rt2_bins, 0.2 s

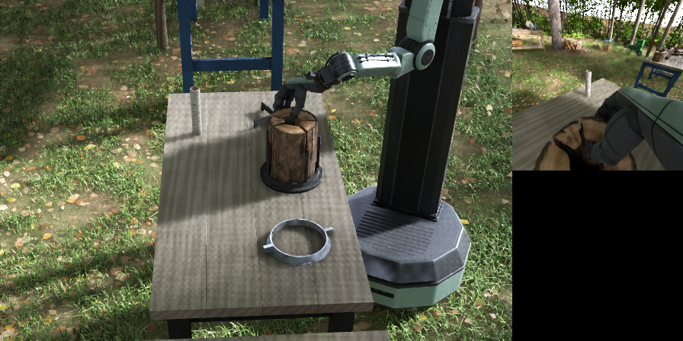R 444 -344 208, 40 -27 -88, -57 -82 0, 46, tips 19 23 149, 27 88 150, 5 88 150, -16 84 145. Base. Camera 2267 369 1412, -74 -33 -59, -41 91 0

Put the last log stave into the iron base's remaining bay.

0 128 128 124 128 128 128 186 128 128 128 128 128 128 128 128 128 128 128 128 128 128 128
